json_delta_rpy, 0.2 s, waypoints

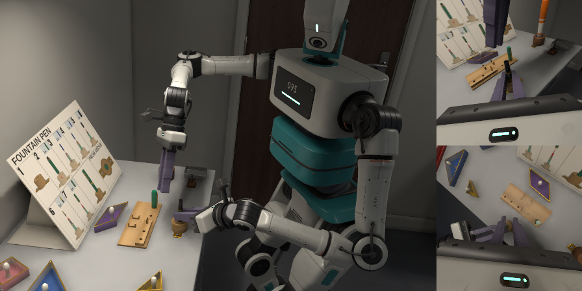R 515 -19 131, 22 31 -92, 4 -95 -31, 20. L 472 18 53, 41 -78 -47, -89 -46 0, 15. Camera 779 943 782, -36 -82 -45, -93 37 7

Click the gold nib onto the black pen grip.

{"right": {"position": {"x": 8.8, "y": -7.5, "z": -4.4}, "rotation": {"roll": -1.5, "pitch": -8.0, "yaw": 13.6}}, "left": {"position": {"x": 0.0, "y": 0.1, "z": -0.3}, "rotation": {"roll": 0.1, "pitch": 0.0, "yaw": 0.0}, "grip": 0.00}}
